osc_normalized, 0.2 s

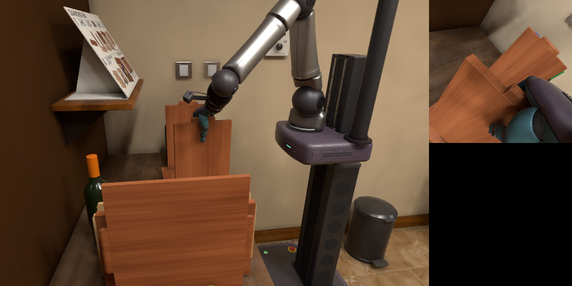R 470 60 302, 1 -4 -100, 32 -95 4, 7, tips 16 35 124, 22 59 125, 6 56 125, -12 53 119, -27 53 109. Base. Camera 584 945 631, -17 -92 -37, -99 17 2

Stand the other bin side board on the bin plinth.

[0.001, 0.001, -0.036, 0.000, 0.000, 0.000, 1.00, 0.000, 0.000, 0.000, 0.000, 0.000, 0.000, 0.000, 0.000, 0.000, 0.000, 0.000, 0.000, 0.000, 0.000, 0.000, 0.000, 0.000, 0.000]
